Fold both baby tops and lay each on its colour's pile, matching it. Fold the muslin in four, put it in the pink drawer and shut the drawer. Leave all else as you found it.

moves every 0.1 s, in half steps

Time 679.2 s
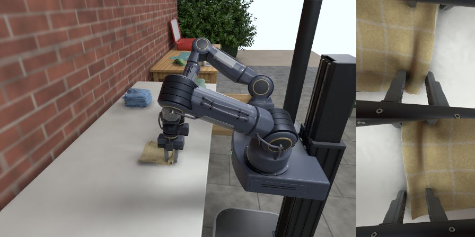C527 R494664488498600499401498516028e527555541 L488664462497600502599503484031e498558399

L504502497500500498497
R504502501500500500497
L502504500500500498497
R504504499500502500497
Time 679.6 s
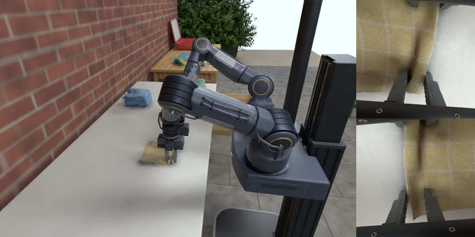C527 R494664488497600499401497516026e527555541 L488664462498600502599502484025e498558399

L504504499500500500497
R502504502500500498497
L505504497500500498497
R502504502500500498497
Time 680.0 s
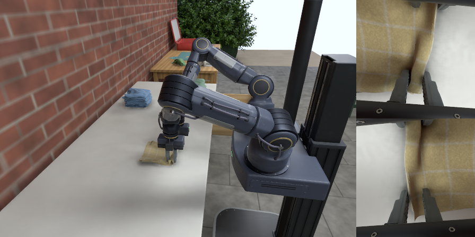C527 R494664488498600498401498516020e527555541 L488664462498600502599502484020e498558399

L504504499500500498497
R502502502500500500497
L504502499500500500497
R502504502500500500497
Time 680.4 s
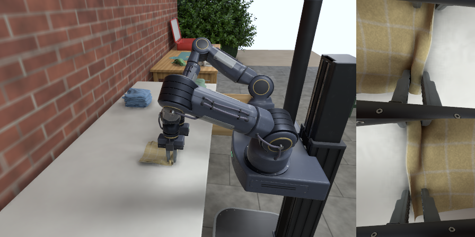C527 R494664488498600498401498516018e527555541 L488664462498600502599502484017e498558399

L502504498500498498497
hold
R500504502500500500497 L500504498500500500500
R498502502
